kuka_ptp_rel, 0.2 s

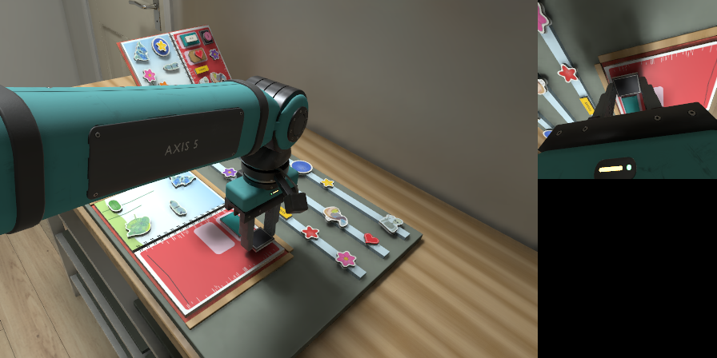R joints -7 4 100 0 76 -78, 688 81 55, 0 0 -100, -100 8 0, 41. Camera 345 -199 492, 64 50 -59, 66 -74 9

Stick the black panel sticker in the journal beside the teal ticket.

PTP_REL {A1 0.09, A2 0.10, A3 0.72, A4 0.00, A5 -0.82, A6 -0.08}
GRIP(31.2)
